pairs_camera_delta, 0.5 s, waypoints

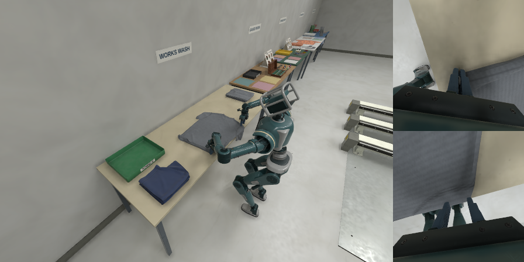R 498 -78 1776, 1 79 61, 68 -45 57, 40. L 130 198 1483, -15 75 64, -47 -62 62, 4. Base. Camera 1110, -2 -78 -62

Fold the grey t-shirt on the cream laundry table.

R: position x=+0 y=+26 z=+20 rotation rx=+0.5 ry=-3.0 rz=-3.2 | L: position x=+0 y=+0 z=+0 grip=+2 | base forward=+0 left=+0 turn_left=+0.0
